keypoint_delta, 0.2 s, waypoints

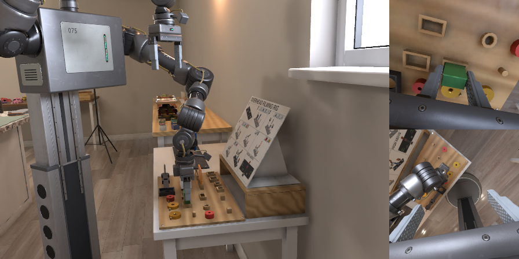R -87 3 1047, 0 100 0, -54 0 -84, 110. L -48 469 1115, 1 100 0, 12 0 -99, 39. Base. Camera 512, -1 20 98, 100 4 0

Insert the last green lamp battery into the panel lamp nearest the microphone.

R500500500 L500499500496500539505500461 B500500500
